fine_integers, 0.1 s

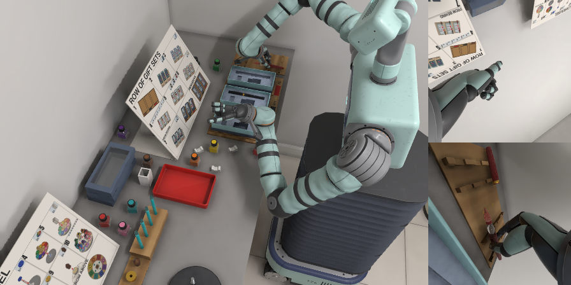R 390 -432 24, -54 -1 -84, 1 -100 0, 2, tips 13 30 104, 14 52 105, 5 37 55. L 469 100 301, 18 42 89, -97 -5 22, 0, tips 54 -80 67, 19 -41 57, 4 -41 60. Base. Camera 274 865 1142, 16 -59 -79, -96 -27 0
39022,-43247,2389,30074,90,-8909,188,1313,2986,10372,1365,5192,10459,548,3677,5450,46943,10031,30061,-1729,4990,16350,0,5432,-8047,6723,1875,-4073,5747,436,-4053,5996,0,0,0

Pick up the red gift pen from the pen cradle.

38988,-43168,4889,30138,104,-8808,0,1396,4055,9984,1413,4247,10124,548,3777,5250,46937,10026,30068,-1728,4983,16350,0,5421,-8047,6733,1875,-4273,6247,436,-4253,6496,-3,-16,-2
